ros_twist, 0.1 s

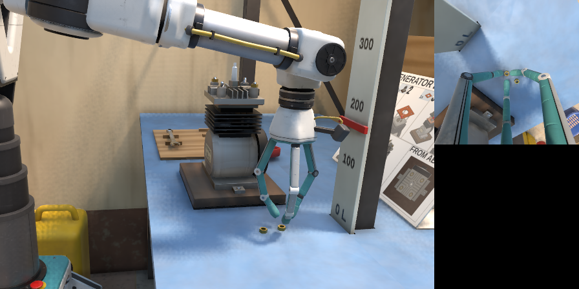R 662 -402 793, 0 0 -100, -92 -39 0, 18, tips 0 -16 200, 14 8 199, -13 8 199. Camera 443 -1052 1121, 13 95 -29, 99 -12 5

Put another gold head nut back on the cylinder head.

twist: {linear: {x: -0.001, y: 0.005, z: -0.020}, angular: {x: 0.00, y: 0.00, z: -0.24}}
gripper: {position: 0.018}
thumb: {thumb_x: 0.000, thumb_y: 0.000, thumb_z: 0.000}
index: {index_x: 0.000, index_y: 0.000, index_z: 0.000}
middle: {middle_x: 0.000, middle_y: 0.000, middle_z: 0.000}
